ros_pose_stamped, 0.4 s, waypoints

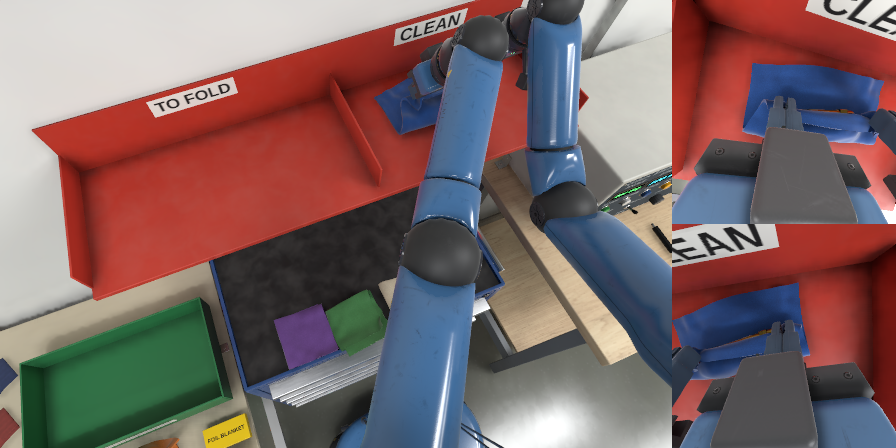R 752 -333 389, 47 1 -88, 3 -100 0, 5. L 736 -185 390, 51 3 -86, 6 -100 0, 4. Base. Camera 244 177 991, 42 -15 -90, -38 -93 -2
right_pose: {position: {x: 0.7517, y: -0.3330, z: 0.3887}, orientation: {x: -0.971, y: -0.014, z: -0.240, w: 0.004}}
right_gripper: {position: 0.0050}
left_pose: {position: {x: 0.7358, y: -0.1854, z: 0.3898}, orientation: {x: -0.963, y: -0.030, z: -0.267, w: 0.007}}
left_gripper: {position: 0.0044}
base: {forward: 0.0000, left: 0.0000, turn_left: 0.000}

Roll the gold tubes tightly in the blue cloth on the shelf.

right_pose: {position: {x: 0.7517, y: -0.3329, z: 0.3891}, orientation: {x: -0.971, y: -0.014, z: -0.240, w: 0.002}}
right_gripper: {position: 0.0300}
left_pose: {position: {x: 0.7360, y: -0.1853, z: 0.3898}, orientation: {x: -0.963, y: -0.030, z: -0.267, w: 0.007}}
left_gripper: {position: 0.0304}
base: {forward: 0.0001, left: 0.0000, turn_left: 0.000}
